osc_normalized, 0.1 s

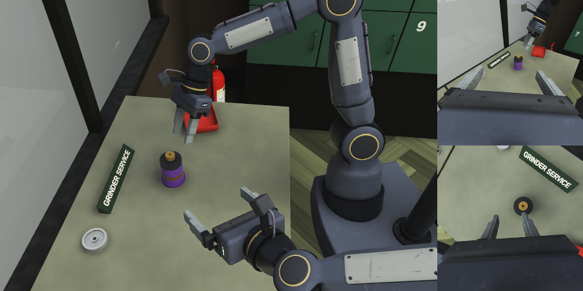R 483 -324 184, 33 27 -90, 39 -91 -13, 46. L 458 -12 287, 33 -89 -32, -94 -31 -12, 110. Base. Camera 540 377 845, -15 -69 -71, -97 22 -1

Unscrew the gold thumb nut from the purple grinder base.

[0.059, -0.027, -0.055, -0.089, 0.131, -0.080, 0.16, 0.033, -0.120, -0.086, 0.012, 0.014, -0.028, -1.00, 0.000, 0.000, 0.000]
